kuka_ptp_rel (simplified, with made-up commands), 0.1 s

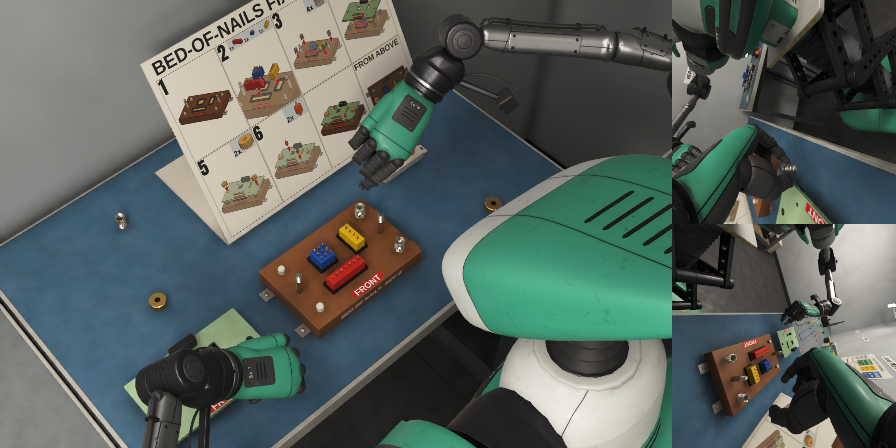R joints 105 71 -91 113 126 -59 -85, 463 -158 142, 41 19 -89, -35 94 4, 21, tips 15 22 124, 15 73 125, 6 43 74, -10 40 66, -21 39 59. L joints 82 76 -82 126 122 -60 -101, 365 137 51, 33 -30 -89, 63 77 -3, 2, tips 15 -35 124, 16 -61 125, 6 -44 65, -9 -40 57, -21 -40 52. Torso joints 236. Camera -102 498 1156, 42 -43 -80, -73 -68 -1

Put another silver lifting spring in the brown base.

R: PTP_REL {A1 0.04, A2 0.03, A3 0.01, A4 0.12, A5 -0.05, A6 0.02, A7 0.10}
L: PTP_REL {A1 0.74, A2 -3.82, A3 0.36, A4 -0.53, A5 -2.44, A6 1.48, A7 5.25}
L: GRIP(0.0)
